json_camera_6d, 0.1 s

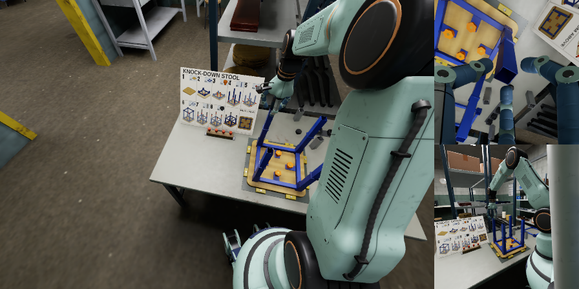R 231 -149 675, -1 55 83, 22 -81 54, 40, tips 0 -27 146, 25 14 146, -24 14 146. Base. Camera 783, 0 -55 -84
{"arm": {"position": [0.231, -0.149, 0.675], "rotation": [-0.975, -0.188, 0.115, 0.220, -0.812, 0.541], "gripper": 0.040, "thumb": [0.000, -0.027, 0.146], "index": [0.025, 0.014, 0.146], "middle": [-0.024, 0.014, 0.146]}, "base": [0.000, 0.000, 0.000]}

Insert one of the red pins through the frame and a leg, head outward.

{"arm": {"position": [0.199, -0.174, 0.666], "rotation": [-0.983, -0.162, 0.084, 0.181, -0.824, 0.537], "gripper": 0.042, "thumb": [0.000, -0.029, 0.147], "index": [0.025, 0.014, 0.146], "middle": [-0.025, 0.014, 0.146]}, "base": [0.000, 0.000, 0.000]}
